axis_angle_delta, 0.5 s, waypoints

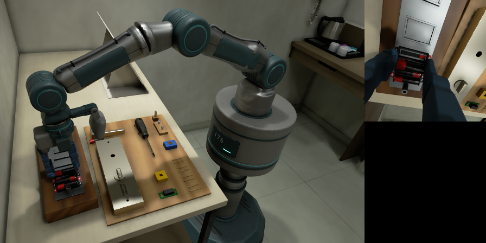R 740 -83 81, -10 2 -99, -97 21 10, 49. Base. Camera 881 483 658, -56 -58 -59, -77 63 11

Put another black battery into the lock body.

position: 0.1 0.2 -0.4; rotation: -0.90 0.44 -0.01 0.5; gripper: 3.9
base: 0.0 0.0 0.0
